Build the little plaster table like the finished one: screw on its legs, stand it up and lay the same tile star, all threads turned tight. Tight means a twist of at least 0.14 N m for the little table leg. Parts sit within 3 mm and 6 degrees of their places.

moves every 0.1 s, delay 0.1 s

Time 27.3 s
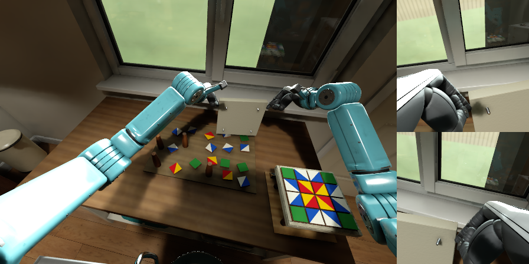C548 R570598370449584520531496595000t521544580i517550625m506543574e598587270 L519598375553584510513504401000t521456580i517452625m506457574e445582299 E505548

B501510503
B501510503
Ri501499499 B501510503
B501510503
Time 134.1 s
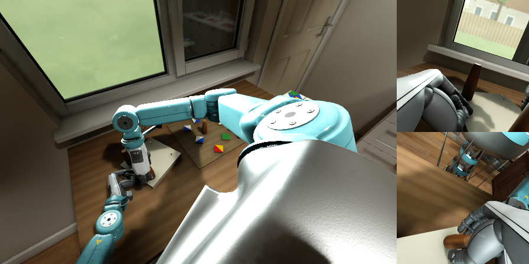C547 R454630326493596529524529408035t515522624i521572625m504571625e517573348 L434644333537546581586516452000t521456580i519460621m506457574e440602215 E443547

R501500503500449500500t500511500i500489500m500490500 Li501506497
R500501502500458499500t501504500i500498500m501500500
R499500502500471500500t501508498i500496498m501500499
R499501502500486500500t501515495i500492497m501497498 Li501505497
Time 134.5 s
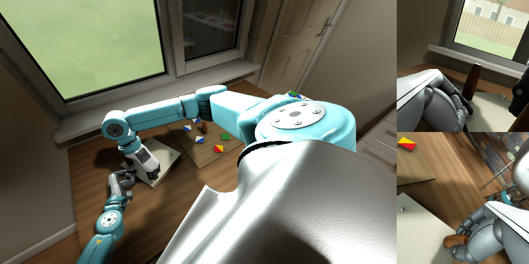C547 R454630327476596516580529447021t515529625i521565626m504564625e510571347 L434644333537546581586516452000t521456580i519460621m506457574e440602215 E443547

R500501501500502500500t500510497i500493498m500497499 L502510497
R500501500500517500500t499508497i500494498
R499501499500532500500t500509497
R499501498500545500500t501512497i499492498m500495499
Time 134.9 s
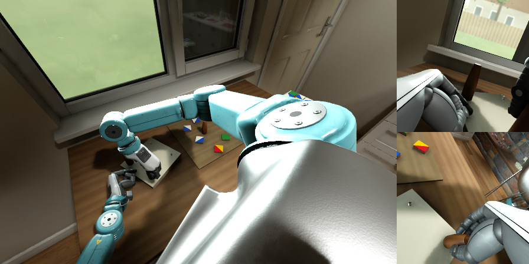C547 R454631327476596516581529449020t515530624i521565625m504565625e510571347 L434644333537546581586516452000t521456580i519460621m506457574e440602215 E443547

R498500498500553500500
R498500499500556500500e519502504
R497501499500557500500
R497501500500557500500t502513496m500495498
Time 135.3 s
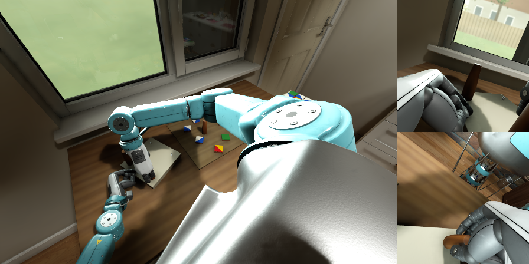C547 R454631326492596528527529408019t514530624i521564625m504565625e516573348 L434644333537546581586516452000t521456580i519460621m506457574e440602215 E443547

R497501500500557500500
R497501501501557500500t503515496i499491498m500494498
R497501501501557500500t503516495i499491497
R497501502500557500500m501494498
